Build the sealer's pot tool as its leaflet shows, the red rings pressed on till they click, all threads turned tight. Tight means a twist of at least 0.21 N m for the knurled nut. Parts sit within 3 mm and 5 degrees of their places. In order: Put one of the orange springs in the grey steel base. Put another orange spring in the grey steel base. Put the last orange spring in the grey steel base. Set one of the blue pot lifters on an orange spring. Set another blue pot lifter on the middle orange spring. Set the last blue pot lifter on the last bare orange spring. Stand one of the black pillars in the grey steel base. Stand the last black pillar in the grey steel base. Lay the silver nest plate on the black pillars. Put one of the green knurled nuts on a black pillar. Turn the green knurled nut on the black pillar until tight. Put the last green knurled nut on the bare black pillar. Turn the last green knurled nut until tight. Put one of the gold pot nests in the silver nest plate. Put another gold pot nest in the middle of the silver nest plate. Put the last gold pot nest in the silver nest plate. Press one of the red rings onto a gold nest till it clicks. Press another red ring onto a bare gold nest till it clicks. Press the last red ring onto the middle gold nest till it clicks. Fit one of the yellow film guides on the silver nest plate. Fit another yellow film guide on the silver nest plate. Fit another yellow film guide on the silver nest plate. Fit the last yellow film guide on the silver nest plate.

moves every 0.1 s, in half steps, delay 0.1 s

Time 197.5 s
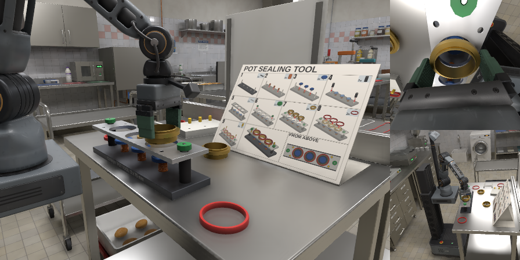C514 R484541403500600500449500414089e416442402

R500510500
R500510500
R500512500
R500512500
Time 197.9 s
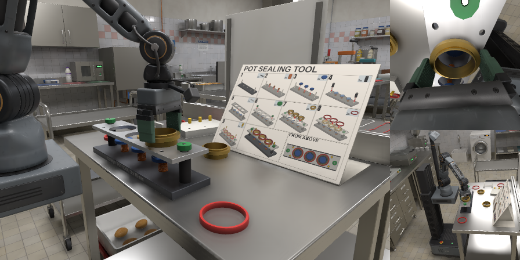C514 R484544403500600500449500414089e417443402

R500510500
R500508500
R500508500
R500506500500500500510
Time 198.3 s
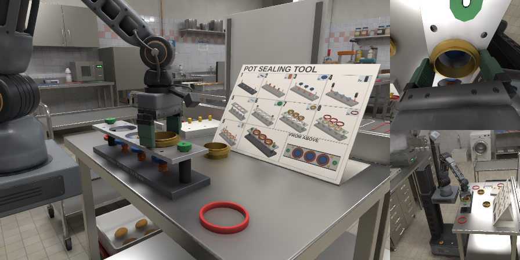C514 R484546403500600500449500414089e419443402

hold
hold
hold
hold
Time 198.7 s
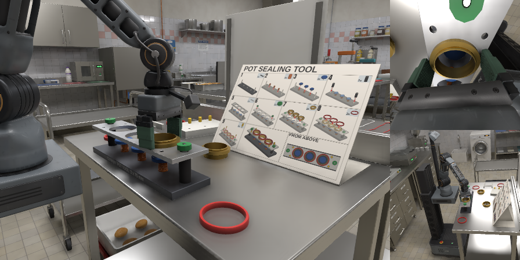C514 R484546403500600500449500414094e419443402

hold
R500494500
R500488500
R500480500
R500472500
R505468507
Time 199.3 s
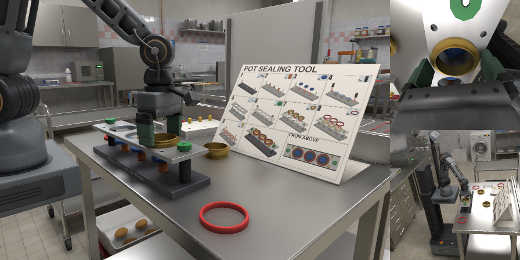C514 R484543403500600500449500414094e416442402

R514470517500498500500
R531482535500496500500
R545498549500494500500
R556508564500492500500
